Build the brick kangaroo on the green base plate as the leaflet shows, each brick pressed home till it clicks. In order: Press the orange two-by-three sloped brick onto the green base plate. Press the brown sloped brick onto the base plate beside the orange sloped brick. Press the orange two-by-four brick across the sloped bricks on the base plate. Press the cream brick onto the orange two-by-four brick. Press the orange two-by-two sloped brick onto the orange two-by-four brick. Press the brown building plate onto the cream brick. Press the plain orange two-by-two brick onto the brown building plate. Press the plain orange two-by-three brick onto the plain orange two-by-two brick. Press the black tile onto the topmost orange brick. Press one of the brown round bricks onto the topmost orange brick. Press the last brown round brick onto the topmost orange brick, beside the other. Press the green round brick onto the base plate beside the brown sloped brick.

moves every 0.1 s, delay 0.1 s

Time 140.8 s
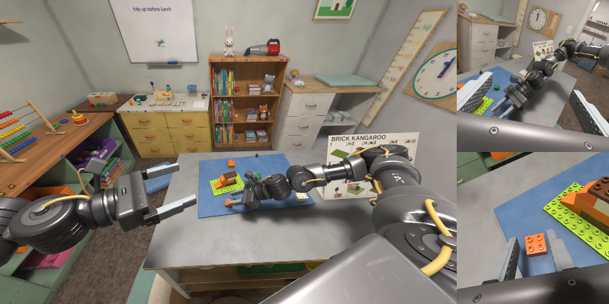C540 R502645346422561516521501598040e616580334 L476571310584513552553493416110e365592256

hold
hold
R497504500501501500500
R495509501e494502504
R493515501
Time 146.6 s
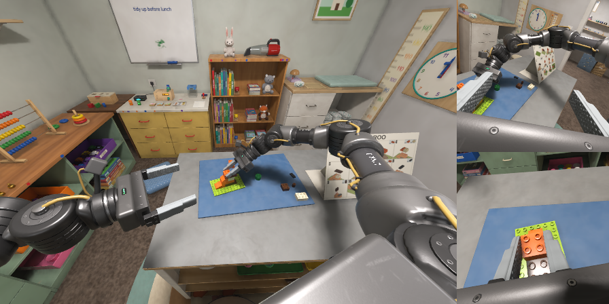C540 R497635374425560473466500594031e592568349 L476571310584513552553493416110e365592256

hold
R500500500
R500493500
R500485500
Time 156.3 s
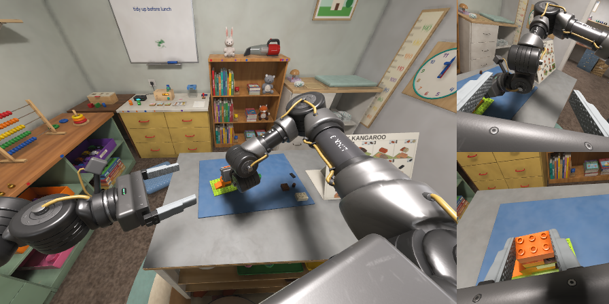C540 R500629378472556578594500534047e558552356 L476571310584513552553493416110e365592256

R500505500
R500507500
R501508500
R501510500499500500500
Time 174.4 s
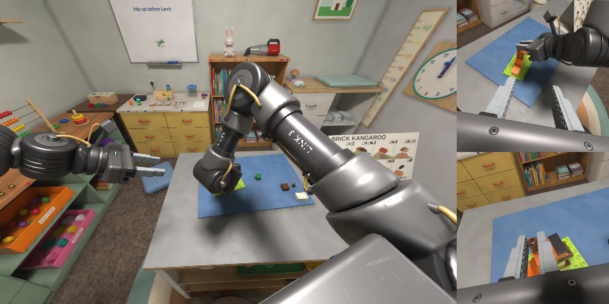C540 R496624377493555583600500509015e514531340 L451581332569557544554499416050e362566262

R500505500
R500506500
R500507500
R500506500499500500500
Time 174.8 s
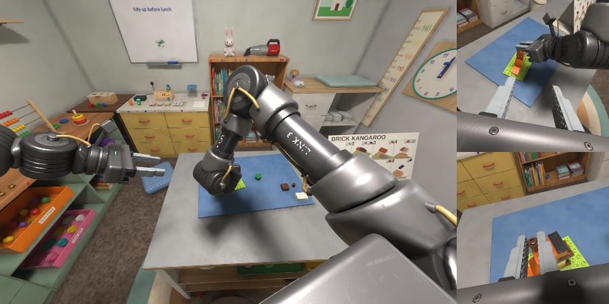C540 R496625378493554584600500509015e514533341 L451581332569557544554500416050e362566263

hold
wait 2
R501504500
R501502500500500500510
R500502500500500500509
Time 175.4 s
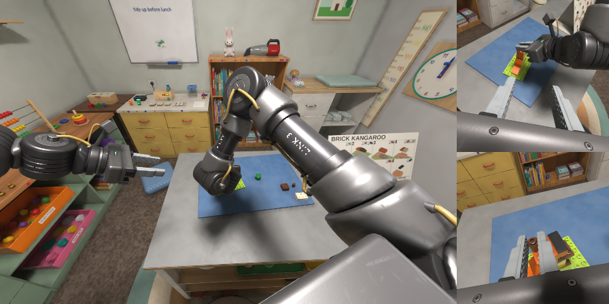C540 R496625378493554584600500509015e514533341 L451581332569557544554500416050e362566263

hold
hold
R501499500
R501493499
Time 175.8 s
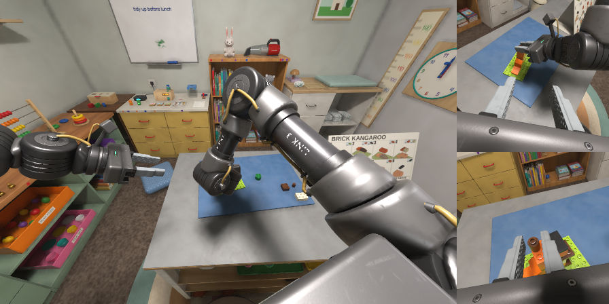C540 R496625377493554584600500509024e513533341 L451581332569557544554499416050e362566262

R504486499
R514483499500499500500
R528484499500498500503
R543492500499497500500e539489513
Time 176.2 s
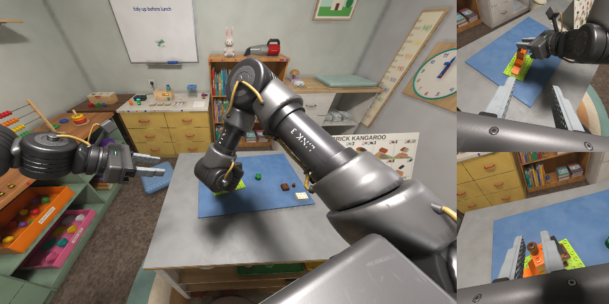C540 R499620377492554584600500509024e517529341 L451581332569557544554499416050e362566262

R554501500499497500500e555503523
R558510501499496500500e569515527
R555514501499496500500e577520523
R543512500500497500500e565517515
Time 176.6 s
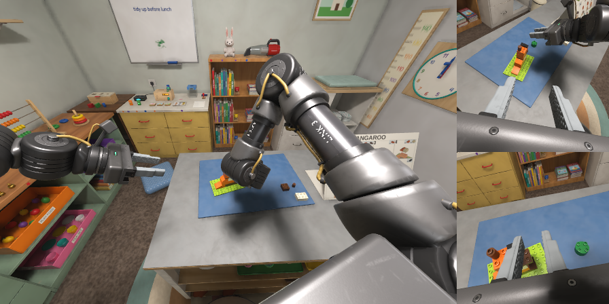C540 R518619377488555582599500514027e537530349 L451581332569557544554499416050e362566262

R529509498500498500500
R521507498
R519509497500499500500e546510501
R520510497500498500500e579519495
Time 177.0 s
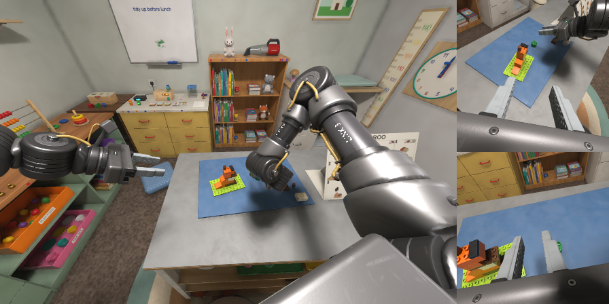C540 R533623377485556582598500517027e559537354 L451581332569557544554499416050e362566262

R515513495499498501500e604539484
R515509497499498501500e615554469
R513506497e603559457
R513503499e589556447
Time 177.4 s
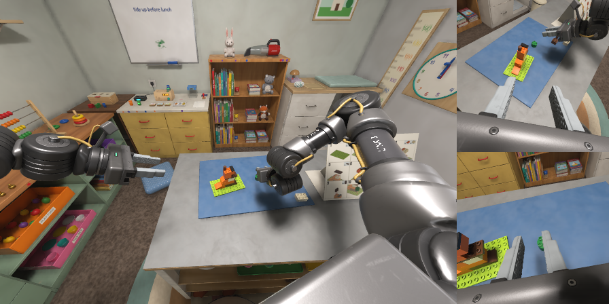C540 R539628376484557581598501519027e595552349 L451582332569557544554500416050e362567262

R514499501501498500500e568540446
R515500501e551527452
R514501501e536514462
R513502501501498501500
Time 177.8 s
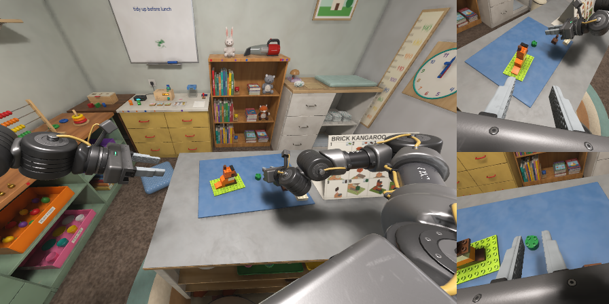C540 R546628376484557581598500520027e624570329 L451581332569557544554499416050e362566262

R517507499501497501500
R526513497501496500500
R534516496500496500500
R537518496500496500500
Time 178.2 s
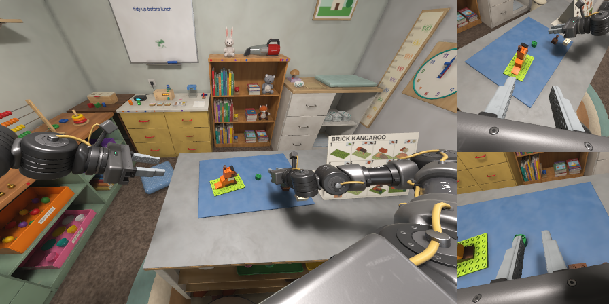C540 R554631376481557580597500523027e635572317 L451582332569557544554499416050e362566262

R537519495500495500500
R537520494500495500500
R536520494500496500500
R534519494500496500500
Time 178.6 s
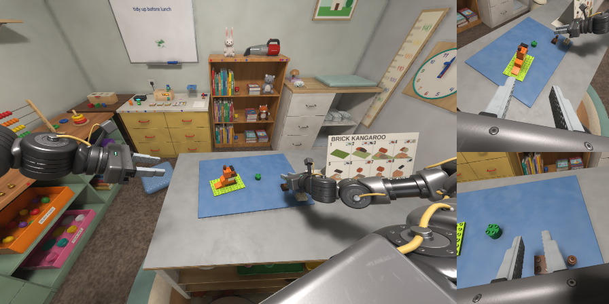C540 R569638374476557579596500529027e642566306 L451581332569557544554499416050e362566262

R529516495500496500500
R521511497
R511507498
R504503499
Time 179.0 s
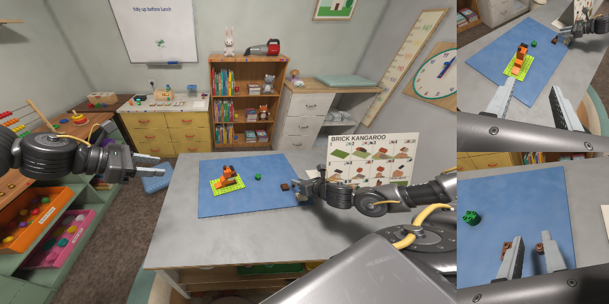C540 R581645372472557578594500534027e645562302 L451581332569557544554499416050e362566262

hold
hold
R499505502
R498510503499499500500
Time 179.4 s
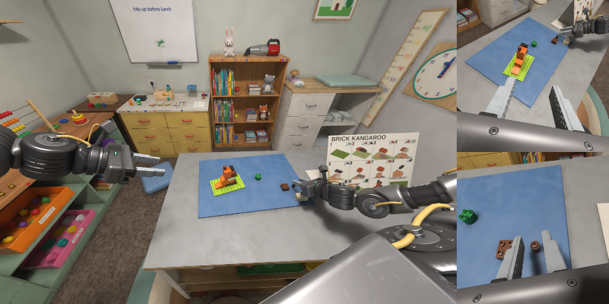C540 R583645372473557578594500534027e645562302 L451581332569557544554499416050e362566262

R497516504
R497519504
R498516503
R500510501
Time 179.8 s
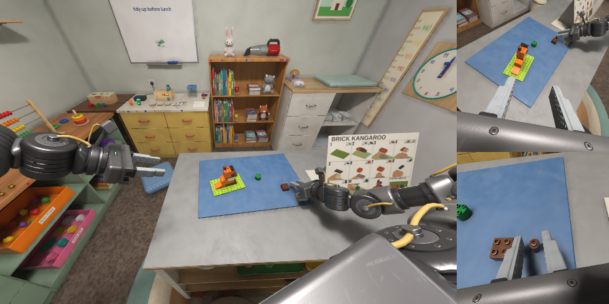C540 R582651374472558577594500534027e644566304 L451581332569557544554499416050e362566262

hold
R500502499
hold
R500501500500500500480
hold
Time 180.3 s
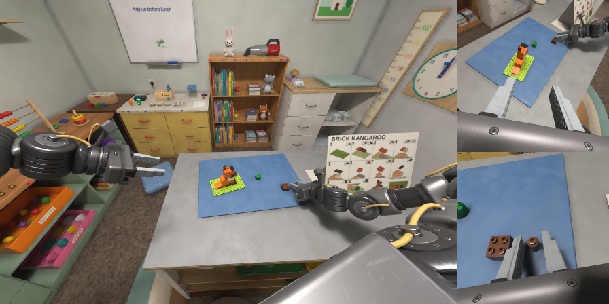C540 R582653374472558577594500534027e643568305 L451581332569557544554499416050e362566262

R500501500
hold
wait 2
R499497500
R498488500
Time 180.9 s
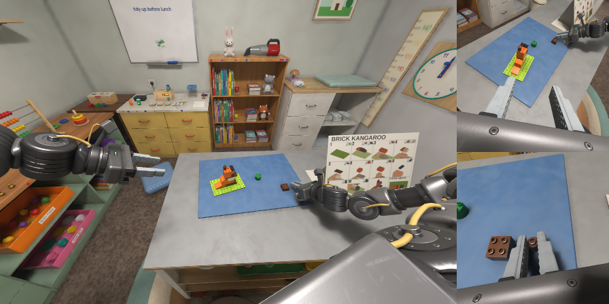C540 R582653374472558577594500534015e643568305 L451581332569557544554499416050e362566262

R491479499
R480474499
R466474499
R454476500
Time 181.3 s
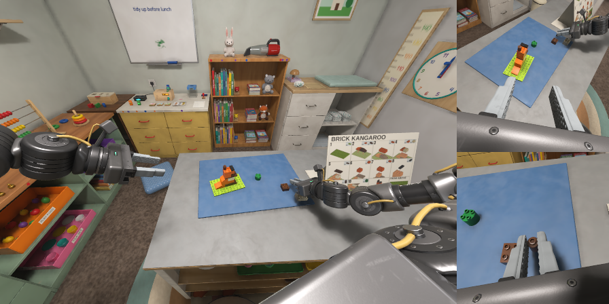C540 R578645374472558577594500534015e644564304 L451581332569557544554499416050e362566262

R446480500
R444482500500500501500
R445482499
R447483498499500500500e473512537
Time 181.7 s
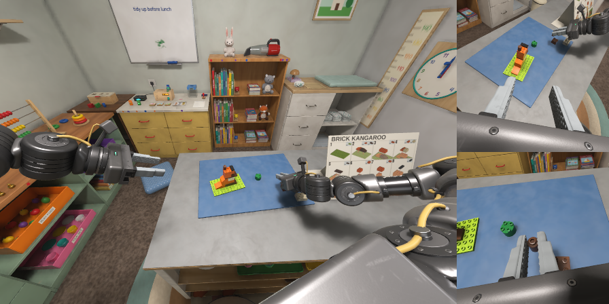C540 R557636374472557577594500534015e639570311 L451581332569557544554499416050e362566262

R451484498e465504544
R461487499500500500500e462493544
R469492498e457485546
R473495498
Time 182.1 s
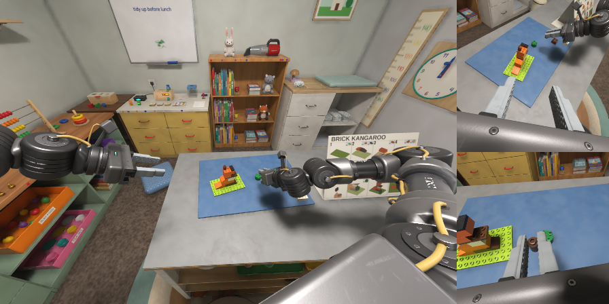C540 R537628373471557577594501534015e626574327 L451581332569557544554499416050e362566262

R474496499e425455557
R474495501e408439554
R475494504e401433541
R476494505e405441526
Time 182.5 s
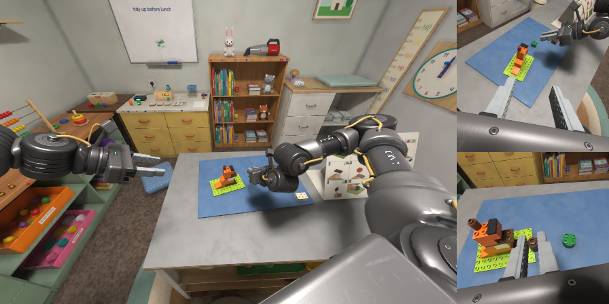C540 R524624371470557577593502536015e597559348 L451582332569558544554499416050e362566262

R470495503e403450512
R458496501e398452500
R454499500e405458489
R458503499e432475487
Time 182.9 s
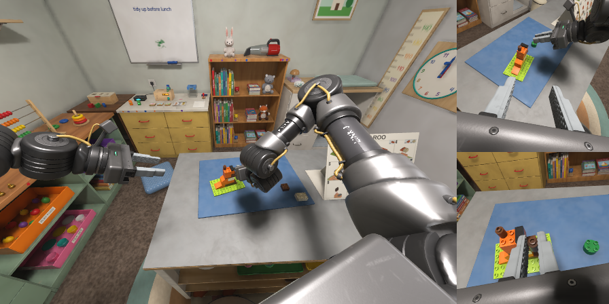C540 R511621372471557577594501535015e558539354 L451581332569557544554500416050e362566262

R470505499e462491491
R485506499e484499496
R497505500
R500505500500500500500
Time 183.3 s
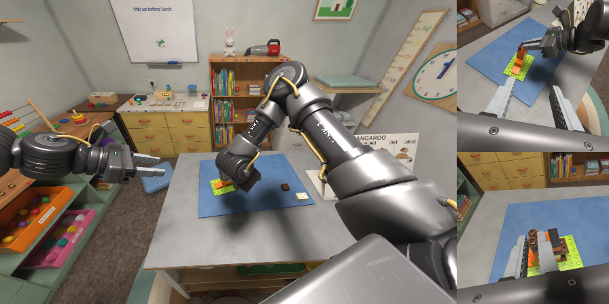C540 R498621372472558577594500534015e538533351 L451581332569557544554499416050e362566262

R500504499
hold
hold
hold
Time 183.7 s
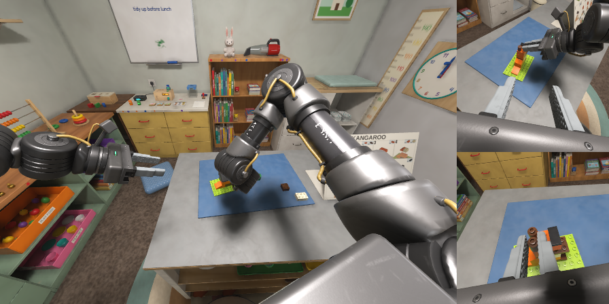C540 R498622372472558577594500534015e538534351 L451581332569557544554499416050e362566262

hold
hold
R499502502
R498502504
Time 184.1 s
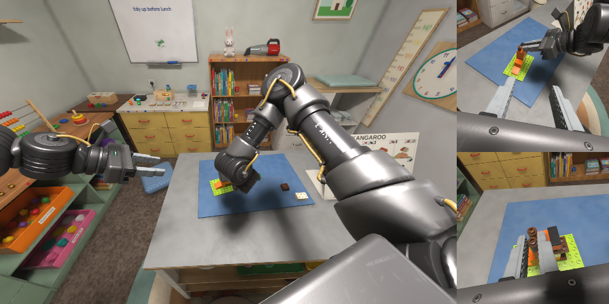C540 R498623372472558577594500534015e537534350 L451581332569557544554499416050e362566262

R498503505
R499504504
R500504502
R500504500
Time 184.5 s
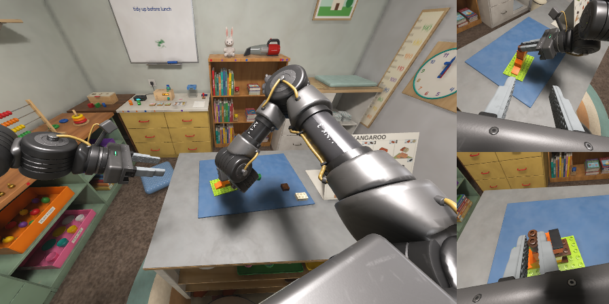C540 R497623373472558577594500534015e540535351 L451581332569557544554499416050e362566262

R500505500
R500505500
R500506500
R500507500499500500500
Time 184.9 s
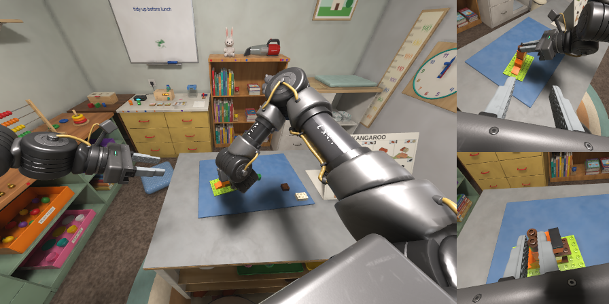C540 R497625374472557577594500534015e540537352 L451581332569557544554499416050e362566262

hold
R500505500
hold
hold
R500503500
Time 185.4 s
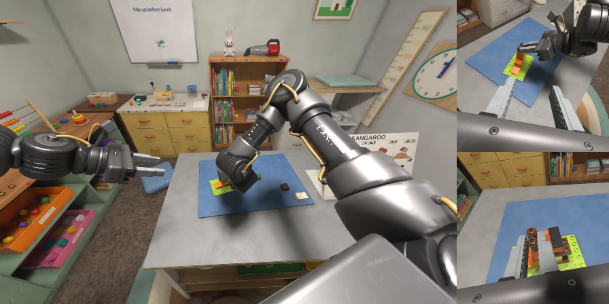C540 R497625374472557577594500534015e540538352 L451581332569557544554500416050e362566263

R500502500500500500510
R500501500500500500509
hold
hold
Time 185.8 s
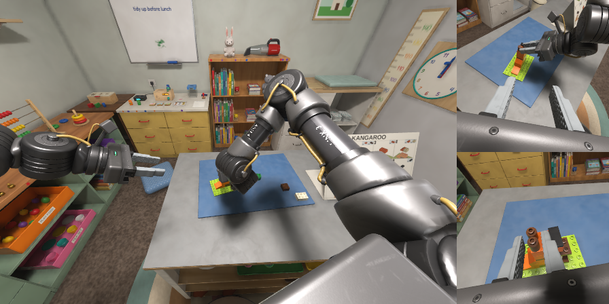C540 R497625374472557577594500534024e540538352 L451581332569557544554499416050e362566262

R500499500
R500493500
R500486500
R504477501500501500500
